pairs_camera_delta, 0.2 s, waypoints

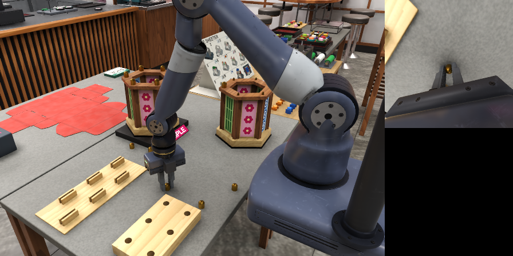R -78 174 933, 2 87 49, 88 -24 40, 17. Base. Camera 628, -1 -87 -49

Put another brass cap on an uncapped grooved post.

position x=+16 y=-63 z=-16 rotation rx=-0.5 ry=-0.2 rz=+0.1 grip=-17 | base forward=+0 left=+0 turn_left=+0.0
